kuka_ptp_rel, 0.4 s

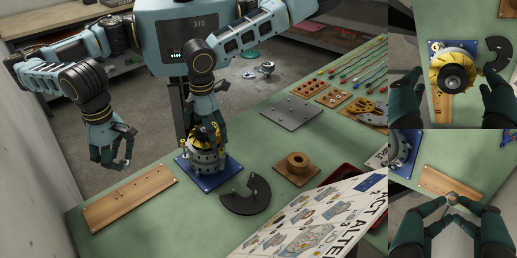R joints 88 53 -78 103 -89 100 -97, 474 -229 171, 0 0 -100, 84 -54 0, 19, tips 18 -17 130, 19 18 130, -19 7 127, -19 -6 126. L joints 117 16 -111 107 -68 72 112, 384 2 146, 0 0 -100, 87 49 0, 109, tips 19 63 132, 19 -62 132, -19 -63 131, -19 62 131. Torso joints 700. Base. Camera 917 -51 611, -76 3 -65, 11 99 -9

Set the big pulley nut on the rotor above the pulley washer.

R: PTP_REL {A1 1.08, A2 -4.90, A3 0.91, A4 2.18, A5 1.55, A6 1.64, A7 -11.73}
R: GRIP(3.9)
L: PTP_REL {A1 4.87, A2 10.20, A3 2.74, A4 4.33, A5 3.63, A6 6.41, A7 -4.52}
L: GRIP(108.5)
